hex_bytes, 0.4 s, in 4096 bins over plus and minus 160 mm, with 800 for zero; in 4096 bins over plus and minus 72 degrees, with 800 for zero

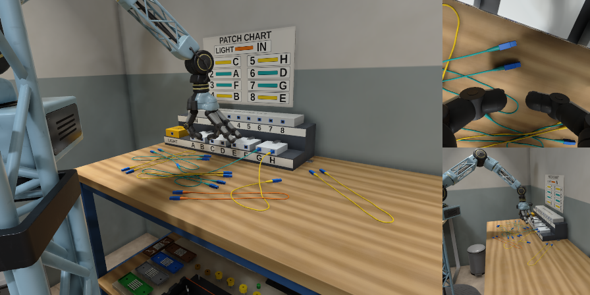R -72 257 1011, 2 100 0, 92 -1 -39, 21, tips 0 -23 158, 30 125 157, 0 21 160, -30 123 159. Base. Camera 347, -1 28 96, 100 4 0

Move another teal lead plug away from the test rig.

94E67091A7FC7E2B85DCD800800800800800800800800800800800800800800800
